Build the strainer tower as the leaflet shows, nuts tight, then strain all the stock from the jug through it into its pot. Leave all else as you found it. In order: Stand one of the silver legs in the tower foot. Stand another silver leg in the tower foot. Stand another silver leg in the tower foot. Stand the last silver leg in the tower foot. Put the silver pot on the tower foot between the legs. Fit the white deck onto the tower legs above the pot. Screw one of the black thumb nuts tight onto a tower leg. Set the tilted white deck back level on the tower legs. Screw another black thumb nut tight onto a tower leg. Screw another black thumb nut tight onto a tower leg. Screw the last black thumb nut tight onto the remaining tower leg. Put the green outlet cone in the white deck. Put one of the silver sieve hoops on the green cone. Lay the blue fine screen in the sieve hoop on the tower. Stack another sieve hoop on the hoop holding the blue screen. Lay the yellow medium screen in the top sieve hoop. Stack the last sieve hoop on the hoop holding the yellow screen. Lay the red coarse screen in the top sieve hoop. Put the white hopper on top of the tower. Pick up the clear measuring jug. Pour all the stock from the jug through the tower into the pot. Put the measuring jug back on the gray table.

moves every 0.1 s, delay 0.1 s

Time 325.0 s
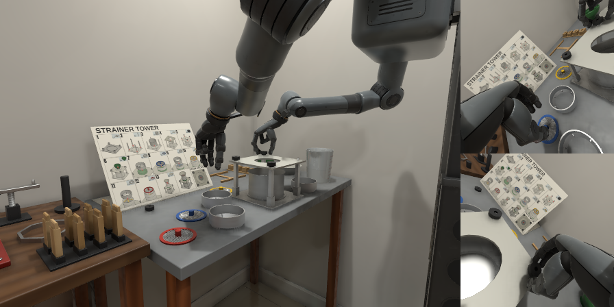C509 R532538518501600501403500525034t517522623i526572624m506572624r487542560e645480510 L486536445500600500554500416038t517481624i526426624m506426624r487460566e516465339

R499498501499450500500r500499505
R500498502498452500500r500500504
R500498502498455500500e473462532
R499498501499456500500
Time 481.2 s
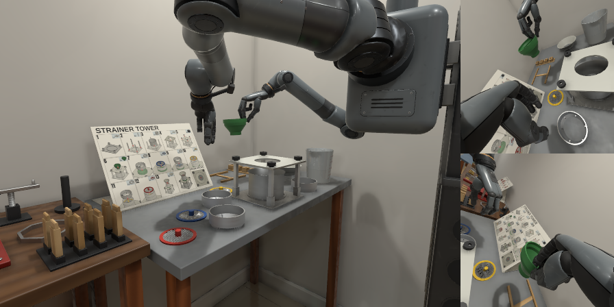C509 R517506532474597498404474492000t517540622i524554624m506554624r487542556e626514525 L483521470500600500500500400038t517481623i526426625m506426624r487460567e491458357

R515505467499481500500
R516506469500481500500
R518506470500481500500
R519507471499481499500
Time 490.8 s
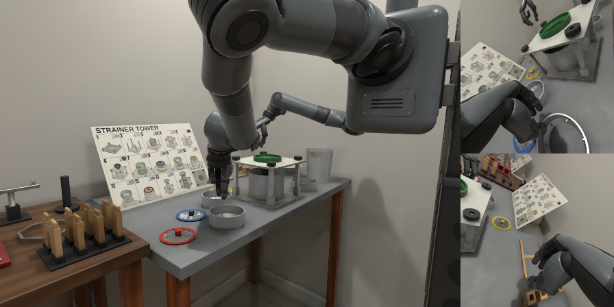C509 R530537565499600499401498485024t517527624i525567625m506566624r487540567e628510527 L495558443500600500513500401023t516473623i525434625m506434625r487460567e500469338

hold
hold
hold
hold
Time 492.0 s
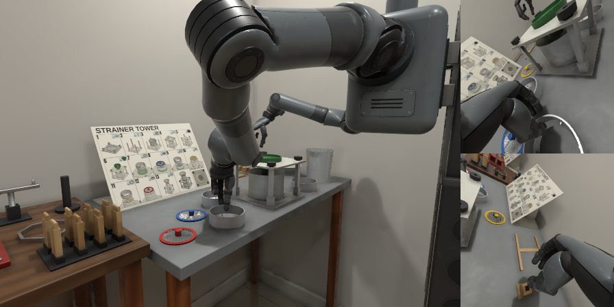C509 R530538570500600500401500489024t517527624i525567625m506566624r487540567e627509528 L496568446500600500514500401023t516473623i525434625m506434625r487460567e498479341

hold
hold
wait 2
Lt500496501i499506500m500505500
hold
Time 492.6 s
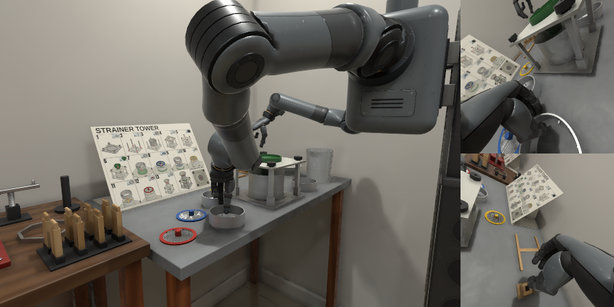C509 R530538570500600500401500489024t517527624i525567625m506566624r487540567e627509528 L496570446500600500514500401023t516473623i525434625m506434625r487460567e498480342

Lt500495500i499506500m500505500
Lt500494500i499506500m500506500
Lt500494500i499506500m500505500
Lt500495500i499507500m500506500
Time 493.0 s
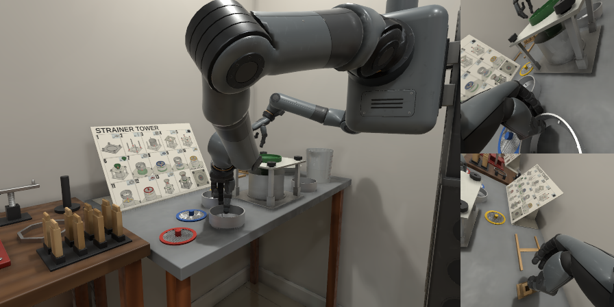C509 R530538570500600500401500489024t517527624i525567625m506566624r487540567e627509528 L496570446500600500514500401011t517468624i525441625m506440625r487460567e498480342

Lt500494500i499506500m500506500
Lt500499499i500504499m500506499
Lt501489496i499507497m500504497r500500499
Lt503474489i499513494m500510494r500500497
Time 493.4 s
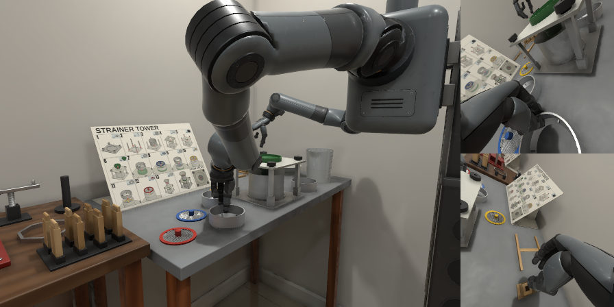C509 R530538570500600500401500489024t517527624i525567625m506566624r487540567e627509528 L496570446500600500514500401000t516463624i524447626m506446625r487460567e498480342

L500495500t506461479i498519490m500515490
L500487500t507461478i498521490m500517490r500500497
L499479502i498521489r500500497
L499475506r500500497
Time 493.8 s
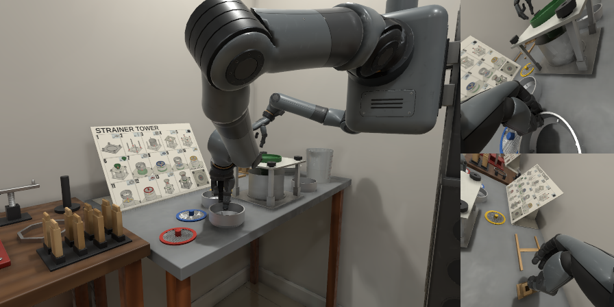C509 R530538570500600500401500489024t517527624i525567625m506566624r487540567e627509528 L496567446500600500514500401000t516460623i524448625m506447624r487460564e498479341

L497471512r500500497
L496467521r500500497e491484513
L497464529
L498464533500499500500r500499498
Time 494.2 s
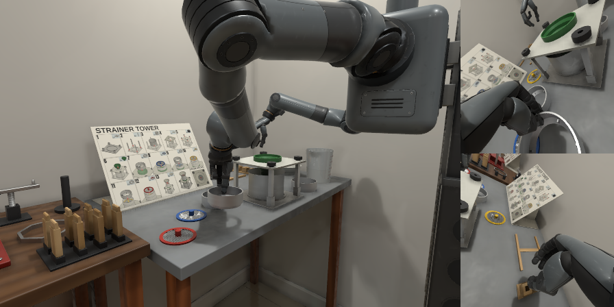C509 R530538570500600500401500489024t517527624i525567625m506566624r487540567e627509528 L495555451500600500514500401000t516460623i524448625m506448624r487460560e496472344

L501464535500494500500
L504464536500488501500
L507466537500484501500r500499499
L510468538500482501500
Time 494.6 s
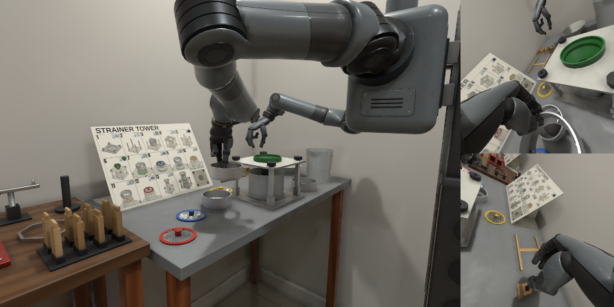C509 R530538570500600500401500489024t517527624i525567625m506566624r487540567e627509528 L496539466500600500523500403000t516460623i524448625m506448624r487459558e491471354

L515470539500482501500e489505545
L521474538500483501500e492504551
Re499503498 L526478537500483501500e495504555
L531483535500482501500e500505559
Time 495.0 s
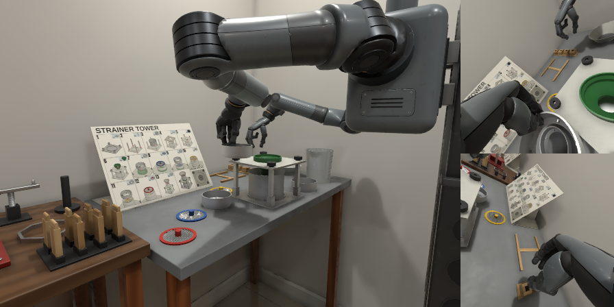C509 R530538570500600500401500489024t517527624i525567625m506566624r487540567e627509528 L502526483500600500548500412000t516460623i524448625m506448624r487458557e487474373

L534488531500483501500e505506558
L535494526500485501500e509504553
L530500519500487501500
L522504511500491501500
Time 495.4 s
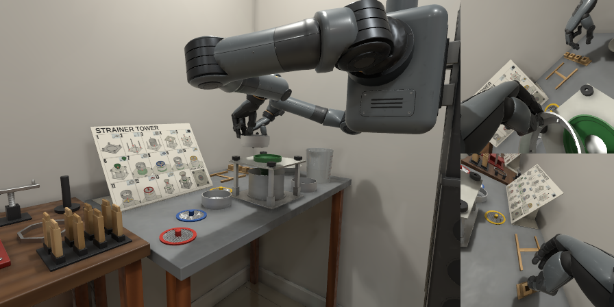C509 R530538570500600500401500489024t517527624i525567625m506566624r487540567e627510528 L517521497500600500569500427000t516460623i524448625m506448624r487458557e488476398

L514504505501495500500
hold
hold
hold
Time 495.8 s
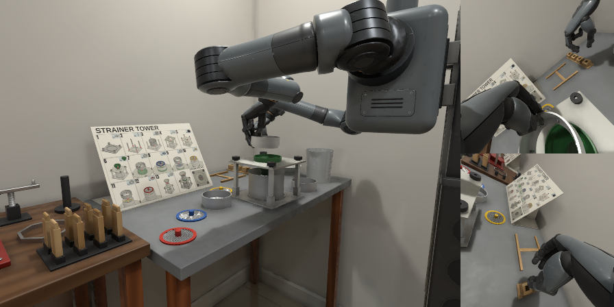C509 R530538570500600500401500489024t517527624i525567625m506566624r487540567e627510528 L523522500500600501575500434000t516460623i524448625m506448624r487458557e491478406

L500500500499500500500
hold
hold
hold
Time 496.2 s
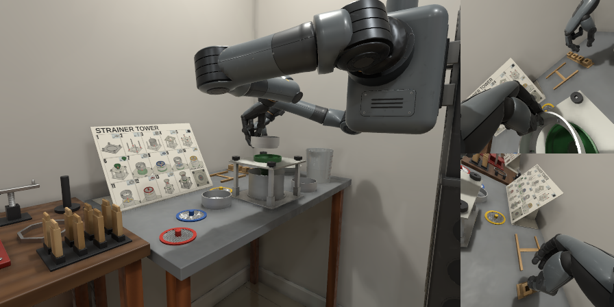C509 R530538570500600500401500489024t517527624i525567625m506566624r487540567e627510528 L523523500500600500575500434000t516460623i524448625m506448624r487458557e491478406

L504504501498500496500
L507509503496500492500
L505516503495500491500t509462478i498522489r500499499
L502520502496500493500
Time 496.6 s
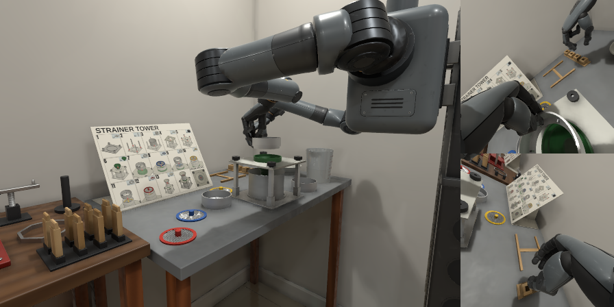C509 R530538570500600500401500489024t517527624i525567625m506566624r487540567e627510528 L525525500506600497575494434000t516460623i524448625m506448624r487458557e492479407

L501517501
L501512500499500499500
L498506501
L497502502
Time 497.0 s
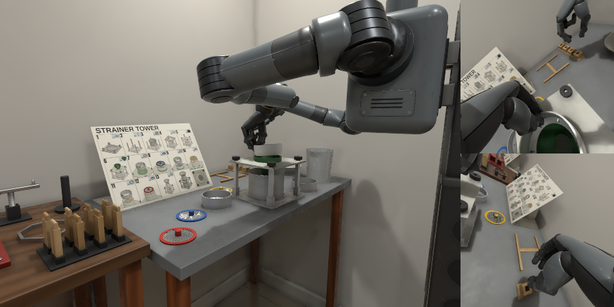C509 R530538570500600500401500489024t517527624i525567625m506566624r487540567e627510528 L526532501512599493574486435000t516460623i524448625m506448624r486457556e493483408

L499500501503500502500
L501499499505500505500e499498498
L502499497505500506500
L502499498505500505500
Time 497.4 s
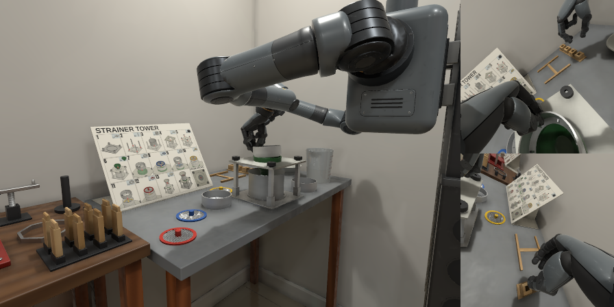C509 R530538570500600500401500489024t517527624i525567625m506566624r487540567e627510528 L525533501508600496575491434000t516460623i524448625m506448624r486457556e493483407

L502501498503500503500
L501502499
L501502499
hold
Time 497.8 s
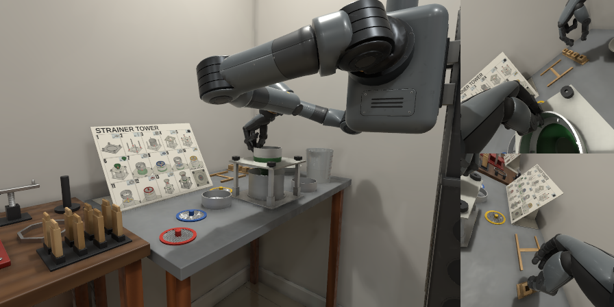C509 R530538570500600500401500489024t517527624i525567625m506566624r487540567e627510528 L526533501503600501575498434000t516460623i524448625m506448624r486457556e492483406

hold
L500500500500500500500
hold
hold
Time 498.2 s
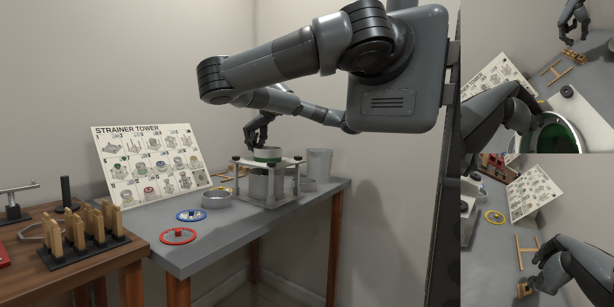C509 R530538570500600500401500489024t517527624i525567625m506566624r487540567e627510528 L526533501503600501575498434000t516460623i524448625m506448624r486457556e492483406

Lt506470485i499517491m500512493
Lt502489497i499506498m500504498
Lt500501500i500499500m500499500
Lt500501500i500499500m500499500
L500501500t500501500i500498500m500498500
